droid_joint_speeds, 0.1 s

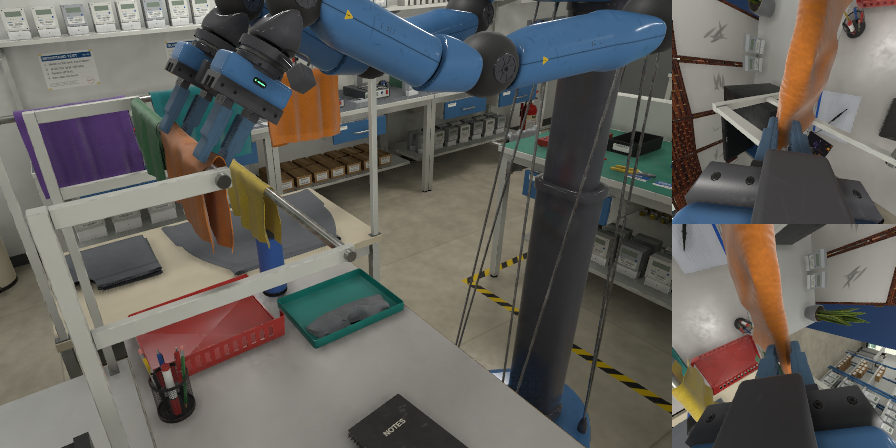R joints -11 77 41 -8 -83 -77, 858 -94 640, 59 -3 -81, 80 -4 59, 21. L joints -11 78 39 -5 -80 -83, 866 87 643, 60 -3 -80, -80 4 -61, 19. Torso joints 841. Base. Camera 1057 674 834, -48 -76 -45, -83 56 -5

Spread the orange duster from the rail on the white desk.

[0.00, 0.03, -0.06, 0.00, 0.02, 0.00, 0.82, 0.00, 0.06, -0.12, 0.00, 0.05, 0.01, 0.83, 0.000, 0.000, 0.000, 0.00]
